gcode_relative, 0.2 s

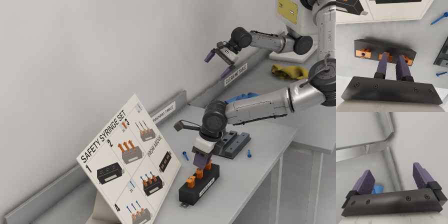R 314 -238 151, 67 0 -74, 58 -62 52, 94. L 494 441 96, 23 -17 -96, -59 -81 0, 24. Base. Camera 682 1614 837, -7 -90 -43, -99 10 -5

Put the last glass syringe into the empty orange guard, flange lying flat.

T2 G91 G1 X-15.4 Y-46.5 Z9.2 A-0.3 B-0.3 C11.0 S30.8
